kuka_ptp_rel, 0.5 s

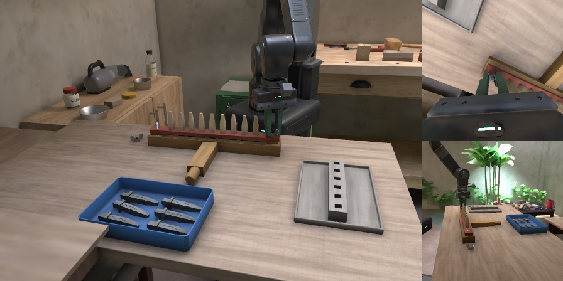R joints -45 27 112 0 41 169, 353 203 68, 0 0 -100, 83 -55 0, 17. Torso joints 462. Base. Camera 1161 692 469, -68 -61 -41, -65 76 -4

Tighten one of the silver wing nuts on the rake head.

PTP_REL {A1 0.02, A2 -0.05, A3 -0.01, A4 0.00, A5 0.04, A6 0.08}
GRIP(35.6)
